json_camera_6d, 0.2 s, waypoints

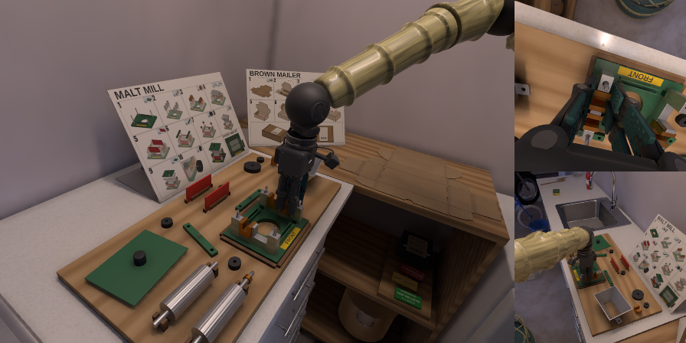R 77 71 646, -9 86 50, -52 39 -76, 23. Base. Camera 1363, 9 -86 -50
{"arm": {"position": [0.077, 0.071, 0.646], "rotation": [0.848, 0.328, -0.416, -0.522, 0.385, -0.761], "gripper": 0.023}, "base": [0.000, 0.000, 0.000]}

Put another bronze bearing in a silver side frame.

{"arm": {"position": [0.076, 0.070, 0.646], "rotation": [0.848, 0.333, -0.412, -0.522, 0.386, -0.761], "gripper": 0.035}, "base": [0.000, 0.000, 0.000]}
